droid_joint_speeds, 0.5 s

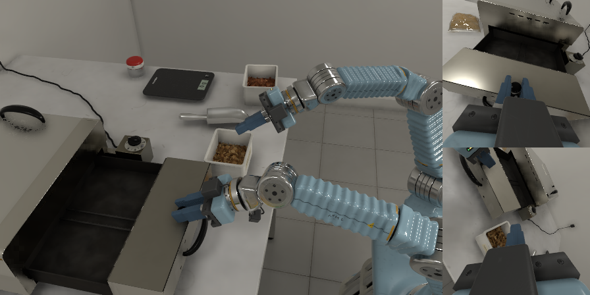R joints -45 22 -8 66 -29 41 -45, 614 43 1033, 83 36 -43, 53 -27 80, 0. L joints -14 16 -4 68 -39 37 22, 698 275 984, 89 9 -44, 10 -100 0, 23. Torso joints 252. Camera 450 804 1668, 20 -72 -67, -97 -23 -5

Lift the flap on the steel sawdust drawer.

[0.24, 0.17, 0.26, -0.13, 0.18, -0.29, -0.53, 1.00, 0.00, 0.00, 0.00, 0.00, 0.00, 0.00, 0.00, 0.84, 0.000]
